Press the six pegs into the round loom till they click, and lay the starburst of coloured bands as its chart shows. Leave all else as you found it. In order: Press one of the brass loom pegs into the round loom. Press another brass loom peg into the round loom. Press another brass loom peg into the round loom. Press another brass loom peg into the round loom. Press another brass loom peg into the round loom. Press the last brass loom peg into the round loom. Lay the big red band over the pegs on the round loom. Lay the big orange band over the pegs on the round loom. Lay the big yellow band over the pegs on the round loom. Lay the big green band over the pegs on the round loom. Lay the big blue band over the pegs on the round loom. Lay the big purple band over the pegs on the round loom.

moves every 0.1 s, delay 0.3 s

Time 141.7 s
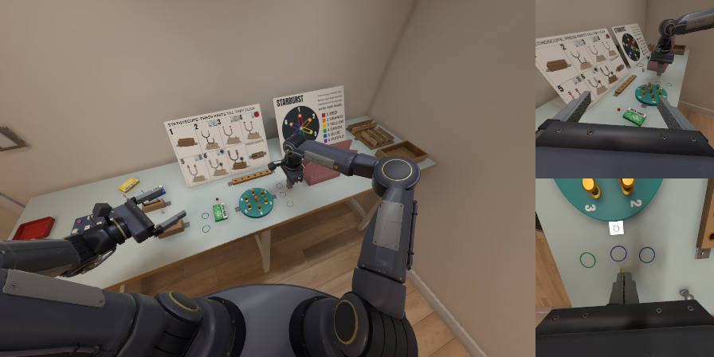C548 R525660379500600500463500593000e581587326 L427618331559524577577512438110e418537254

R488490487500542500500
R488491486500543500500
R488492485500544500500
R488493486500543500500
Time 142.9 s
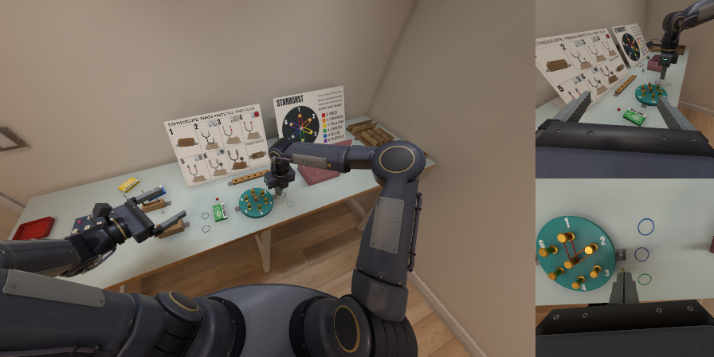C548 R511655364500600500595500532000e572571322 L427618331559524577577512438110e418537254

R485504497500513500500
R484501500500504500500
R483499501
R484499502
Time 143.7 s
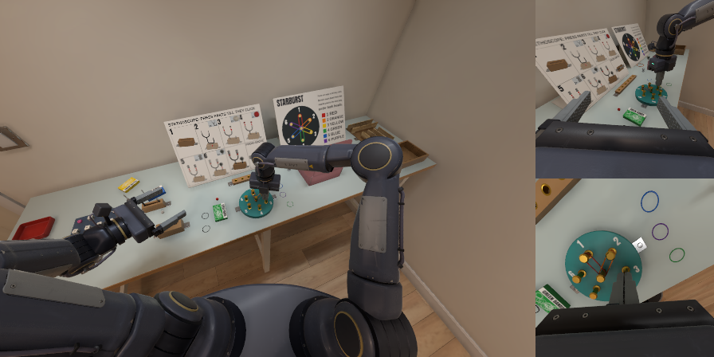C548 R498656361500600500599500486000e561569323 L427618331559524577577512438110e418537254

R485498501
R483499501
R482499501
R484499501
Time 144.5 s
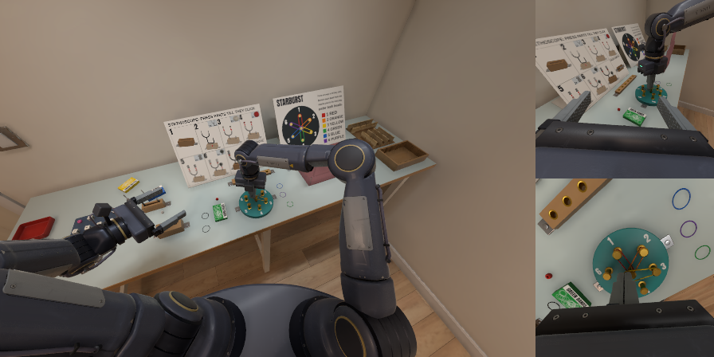C548 R484656363501600499599499486000e549573326 L427618331559524577577512438110e418537254

R498509499
R498510499
R499507499
hold
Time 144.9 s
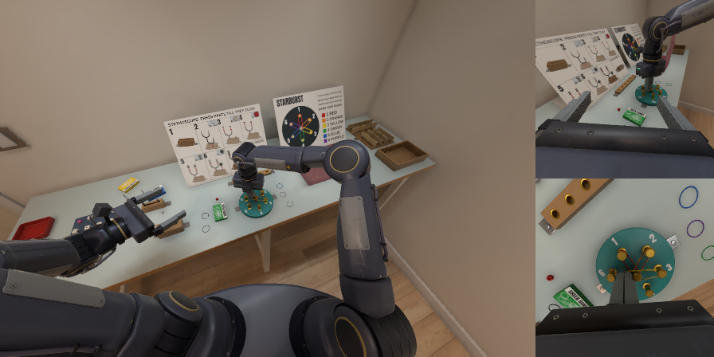C548 R483658363501600500599499486000e547574326 L427618331559524577577512438110e418537254

hold
R498499499
hold
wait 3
R499499497500492501500
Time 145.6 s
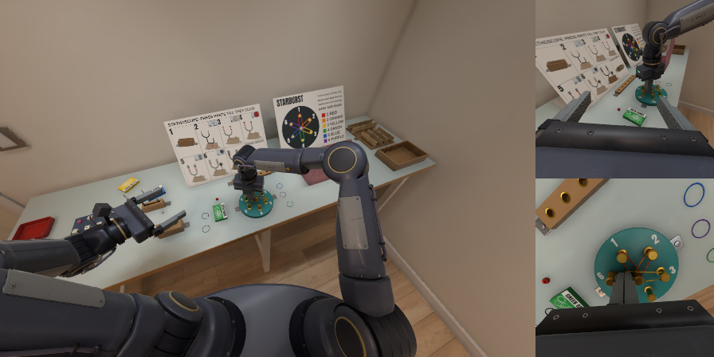C548 R483661363501600500599499486000e547575327 L427618331559524577577512438110e418537254

R499499495500481501500
R499499492500465501500
R500499491500453501500
R502499491500448501500
R504499492500447501500
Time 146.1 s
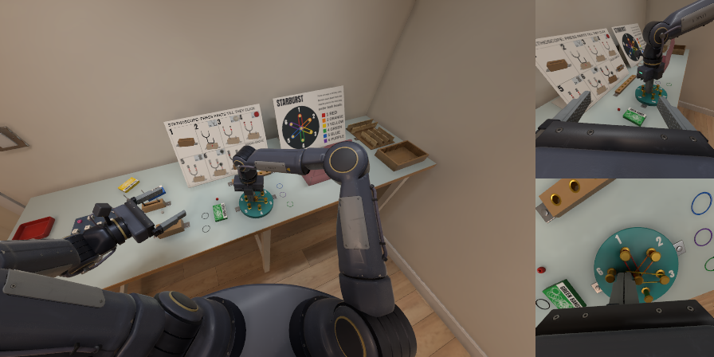C548 R483661362501600500600499504000e548576327 L427618331559524577577512438110e418537254

R505499492500451501500e514510505
R505500492500457501500
R507500493499453501500
R507499495499450501500
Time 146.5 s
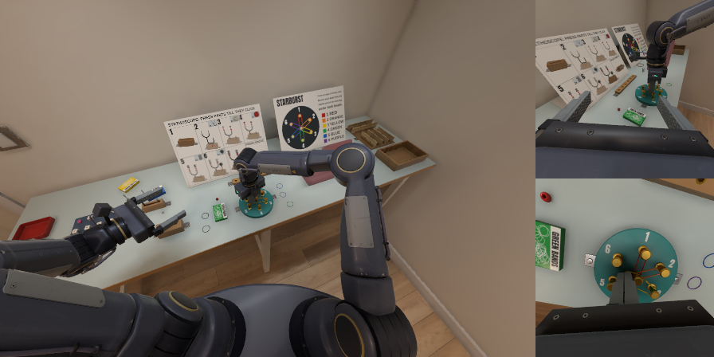C548 R485661359501600500571499570000e552578328 L427618331559524577577512438110e418537254

R508499496500453501500
R508500497500462501500
R508500498499477500500
R508500498499491500500
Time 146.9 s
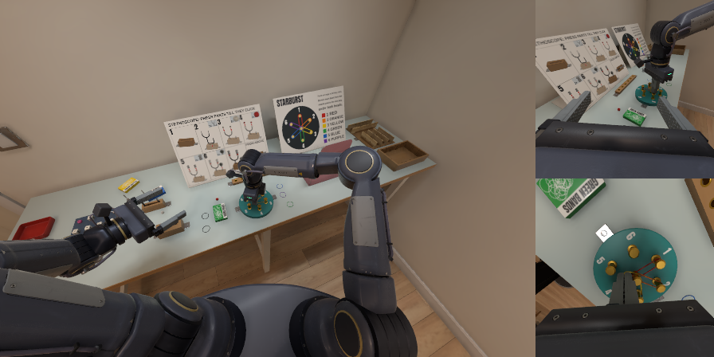C548 R488661357500600500512500599000e557582330 L427618331559524577577512438110e418537254

R509499499499502500500
R509499500499510500500
R508500501500516500500
R507500503500519500500
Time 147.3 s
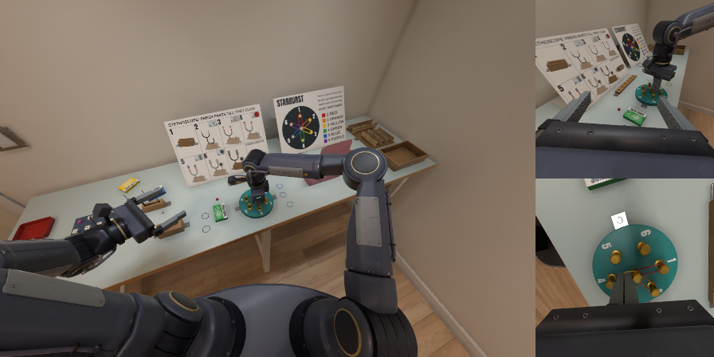C548 R491661358500600501485499599000e561583330 L427618331559524577577512438110e418537254

R505500503499516500500
R503500502499511499508
R502500500500505499500
hold
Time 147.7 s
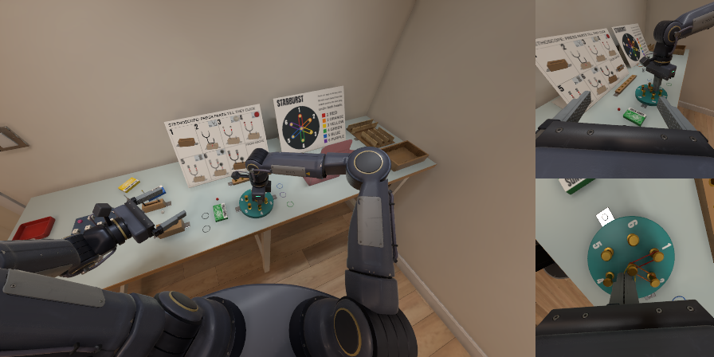C548 R493661359499600500507500600000e563582329 L427618331559524577577512438110e418537254

hold
R502498499
R502495499
R501491499
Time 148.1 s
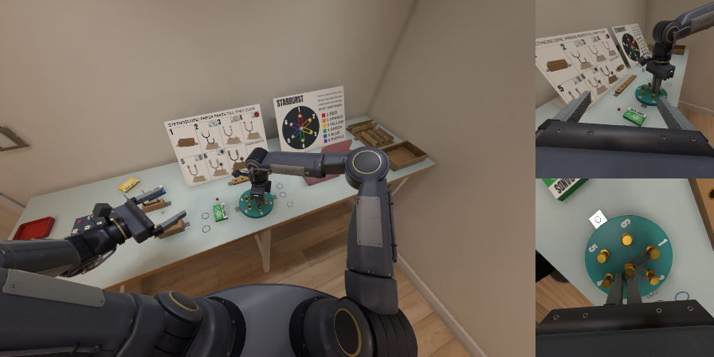C548 R493661360500600500514500599006e562582329 L427618331559524577577512438110e418537254

R501487499
R501485499
R501485499
R500487499
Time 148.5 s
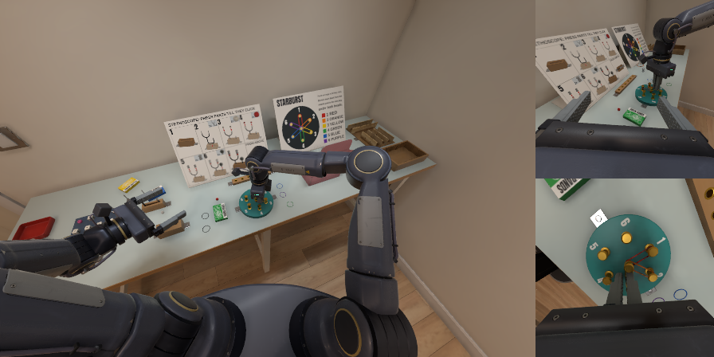C548 R493659359500600500514500599006e562581329 L427618331559524577577512438110e418537254

R500492499
hold
R501499499
hold
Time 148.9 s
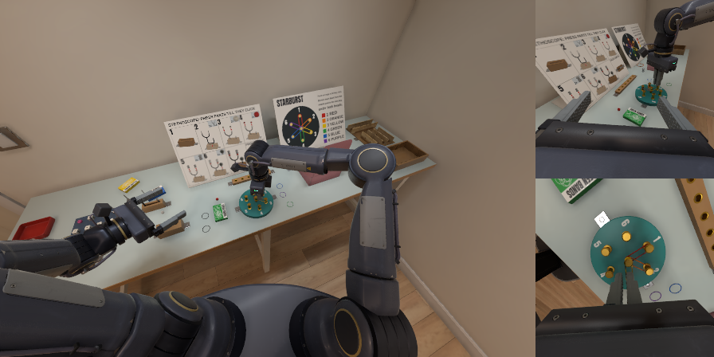C548 R493653360500600500514500599006e563578328 L427618331559524577577512438110e418537254

R502499499500500500509
R510500498500495500500
R520501497500490500500
R532501495500484500500
R540501494500478500500
R545503494500475500500
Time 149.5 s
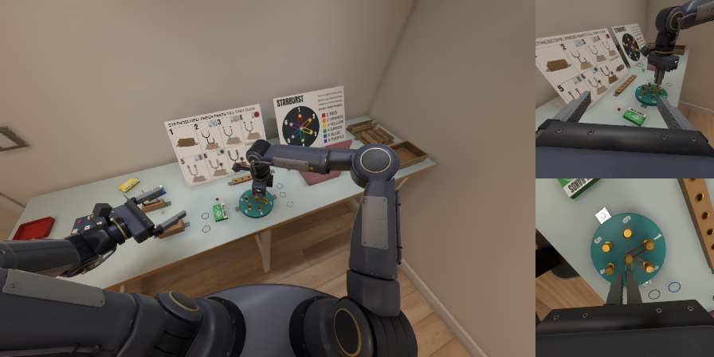C548 R496653359500600500509500600006e564578327 L427618331559524577577512438110e418537254

R546505494500475500500e540504486
R542510497500481500500
R535515501500489500500
R523515503
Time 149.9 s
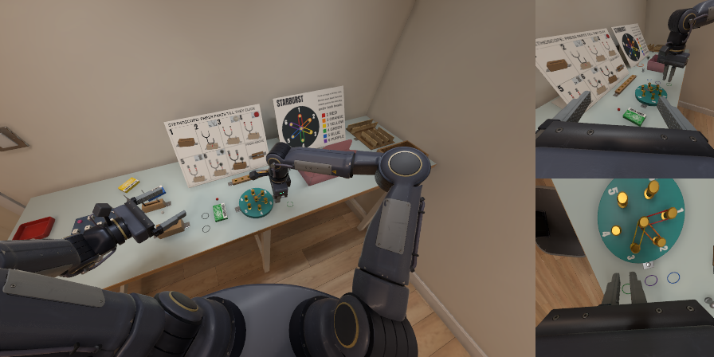C548 R512654357500600500477500597015e578577323 L427618331559524577577512438110e418537254

R514512502
R506506501500500500500
R502501500
hold
